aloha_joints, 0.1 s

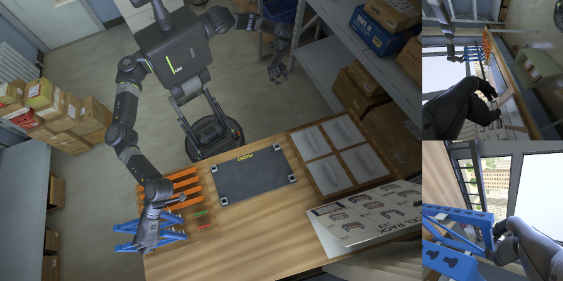R joints 84 35 -70 51 18 -81 11, 652 -504 280, -19 -75 -63, 97 -25 1, 19, tips 15 28 124, 24 62 126, 6 63 125, -10 40 66, -22 39 59. L joints -31 47 41 127 98 -64 -104, 339 360 173, 77 0 -64, -1 100 0, 24, tips 15 -27 124, 24 -67 125, 6 -66 125, -10 -40 66, -21 -39 60. Torso joints 366. Base. Camera 886 -177 1069, -47 8 -88, 51 84 -19
[-0.542, 0.824, 0.718, 2.220, 1.707, -1.122, -1.807, 0.25, 0.015, -0.027, 0.124, 0.024, -0.067, 0.125, 0.006, -0.066, 0.125, -0.010, -0.040, 0.066, -0.021, -0.039, 0.060, 1.459, 0.607, -1.219, 0.887, 0.314, -1.416, 0.188, 0.20, 0.015, 0.028, 0.124, 0.024, 0.062, 0.126, 0.006, 0.063, 0.125, -0.010, 0.040, 0.066, -0.022, 0.039, 0.059, 0.366, 0.000, 0.000, 0.000]

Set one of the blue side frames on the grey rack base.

[-0.542, 0.824, 0.718, 2.220, 1.707, -1.122, -1.807, 0.25, 0.015, -0.028, 0.124, 0.023, -0.067, 0.125, 0.007, -0.066, 0.125, -0.011, -0.040, 0.066, -0.021, -0.039, 0.060, 1.459, 0.608, -1.219, 0.887, 0.314, -1.416, 0.188, 0.12, 0.015, 0.031, 0.124, 0.024, 0.056, 0.126, 0.006, 0.058, 0.125, -0.009, 0.040, 0.066, -0.021, 0.039, 0.059, 0.366, 0.000, 0.000, 0.000]
